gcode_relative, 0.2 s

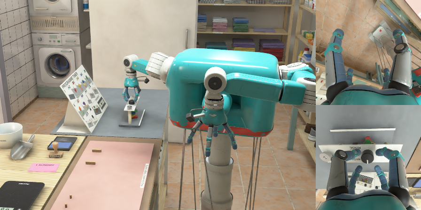R -402 -561 139, -1 0 -100, 82 -57 -1, 49, tips 0 -31 123, 31 0 123, 0 31 123, -31 0 123. L 418 24 329, 0 0 -100, 0 -100 0, 126, tips 0 73 123, 73 0 123, 0 -73 123, -73 0 123. Base. Camera 1580 193 902, -89 -27 -35, -29 96 0

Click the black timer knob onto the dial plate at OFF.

T1 G91 G1 X12.7 Y8.1 Z38.3 A0.0 B0.0 C0.0 S76.8
T1 M100 (thumb) 0.0 -10.9 0.2
T1 M100 (index) 12.3 0.0 0.4
T1 M100 (middle) 0.0 10.8 0.2
T1 M100 (ring) -10.8 0.0 1.0
